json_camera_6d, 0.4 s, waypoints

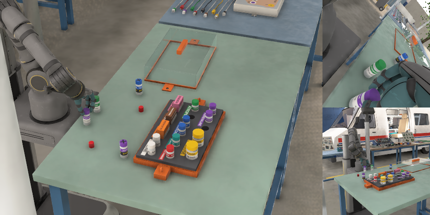R -258 10 1831, 1 82 58, 50 -50 70, 16, tips 13 25 104, 18 54 105, 3 53 106. Camera 1120, -1 -82 -58
{"arm": {"position": [-0.258, 0.010, 1.831], "rotation": [-0.866, -0.283, 0.413, 0.500, -0.505, 0.703], "gripper": 0.016, "thumb": [0.013, 0.025, 0.104], "index": [0.018, 0.054, 0.105], "middle": [0.003, 0.053, 0.106]}}

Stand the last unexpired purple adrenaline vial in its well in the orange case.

{"arm": {"position": [-0.258, -0.013, 1.815], "rotation": [-0.866, -0.283, 0.413, 0.500, -0.505, 0.703], "gripper": 0.002, "thumb": [0.013, 0.038, 0.101], "index": [0.017, 0.046, 0.103], "middle": [0.003, 0.047, 0.103]}}
